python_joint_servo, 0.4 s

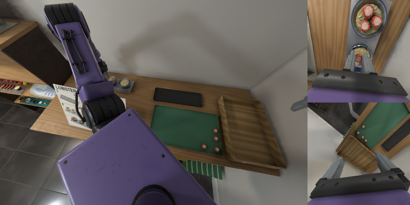R joints 152 31 50 92 -4 -111 79, 467 -160 1278, 0 0 -100, 0 100 0, 94. L joints 156 54 -65 83 17 -46 -119, 188 728 915, 0 0 -100, 78 62 0, 23. Torso joints 819. Base. Head 49 60. Camera 94 50 1518, 33 37 -87, 75 -66 0
right.servo_j([2.653, 0.533, 0.880, 1.602, -0.074, -1.941, 1.377])
right.gripper.move(0.094)
left.servo_j([2.717, 0.948, -1.129, 1.445, 0.302, -0.804, -2.082])
left.gripper.move(0.023)
torso.move(0.819)
base.move(0.000, 0.000, 0.000)
head.move(0.849, 1.050)

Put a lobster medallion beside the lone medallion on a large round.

left.servo_j([2.692, 0.984, -1.103, 1.424, 0.286, -0.782, -2.081])
left.gripper.move(0.018)
head.move(0.846, 1.049)
